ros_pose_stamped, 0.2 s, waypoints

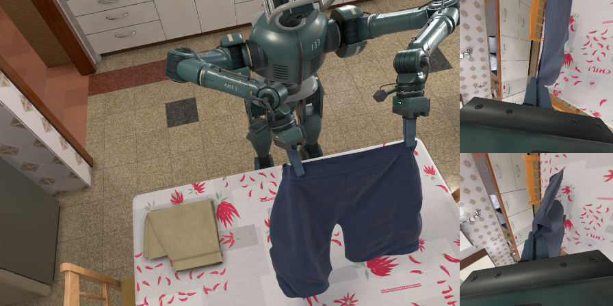R 585 -155 562, 71 13 -69, -68 -12 -72, 3. L 581 154 558, 70 -13 -70, -69 13 -71, 3. Base. Camera 997 -340 1404, -52 2 -85, 22 97 -11
right_pose: {position: {x: 0.5851, y: -0.1553, z: 0.5621}, orientation: {x: -0.705, y: 0.591, z: -0.251, w: 0.300}}
right_gripper: {position: 0.0031}
left_pose: {position: {x: 0.5813, y: 0.1538, z: 0.5581}, orientation: {x: -0.589, y: 0.709, z: -0.296, w: 0.250}}
left_gripper: {position: 0.0034}
base: {forward: 0.0000, left: 0.0000, turn_left: 0.000}

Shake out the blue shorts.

right_pose: {position: {x: 0.5754, y: -0.1546, z: 0.5392}, orientation: {x: -0.707, y: 0.593, z: -0.248, w: 0.297}}
right_gripper: {position: 0.0013}
left_pose: {position: {x: 0.5718, y: 0.1536, z: 0.5351}, orientation: {x: -0.590, y: 0.710, z: -0.295, w: 0.248}}
left_gripper: {position: 0.0057}
